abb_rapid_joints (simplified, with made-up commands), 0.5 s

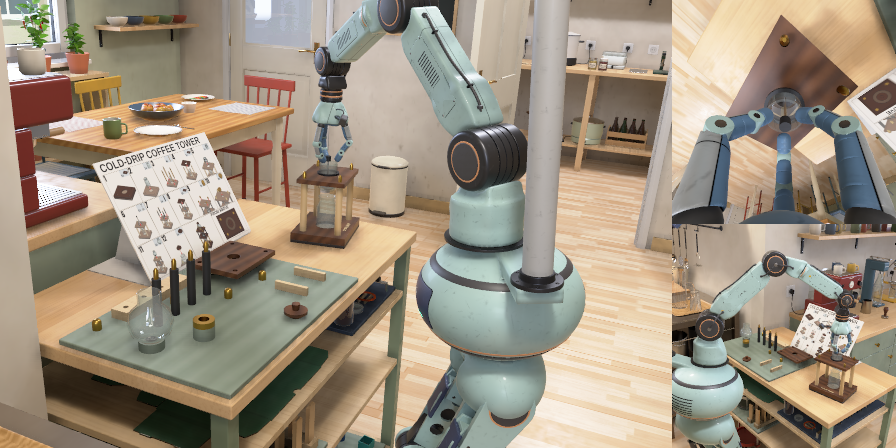R joints 57 37 81 5 59 -53, 310 -487 225, 0 0 -100, 99 -12 0, 30, tips 0 -23 146, 20 12 147, -20 11 146. Torso joints 309. Base. Camera 262 1290 657, 1 -94 -33, -100 -3 4
MoveAbsJ [57.4,36.8,81.4,4.9,59.1,-53.1], v10, fine, tool0;
g_MoveTo 30.2;
Set_thumb [0.0,-22.7,146.1];
Set_index [20.4,11.9,146.5];
Set_middle [-19.9,11.5,146.4];
Set_torso [309.4];
Set_base [0.0,0.0,0.0];

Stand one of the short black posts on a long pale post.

MoveAbsJ [52.2,30.7,86.6,4.6,59.5,-53.6], v150, fine, tool0;
g_MoveTo 30.7;
Set_thumb [0.0,-23.0,146.9];
Set_index [19.8,11.9,146.7];
Set_middle [-20.4,11.6,146.3];
